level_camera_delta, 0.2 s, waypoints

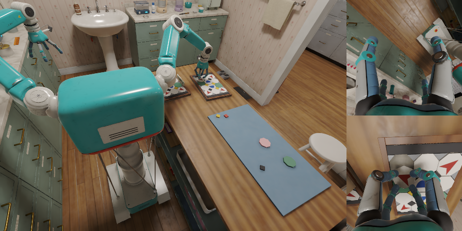R 253 710 1077, 1 100 -1, 89 -1 -46, 36, tips 0 -25 123, 25 0 123, 0 25 123, -25 0 123. L -694 494 893, 0 100 0, 91 0 41, 126, tips 0 73 123, 73 0 123, 0 -73 123, -73 0 123. Base. Camera 768, 4 74 68, 100 -6 0

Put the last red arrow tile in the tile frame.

R505495489500500500530t500484500i516500500m500516500r484500500 L500500499500500500500 B500500500
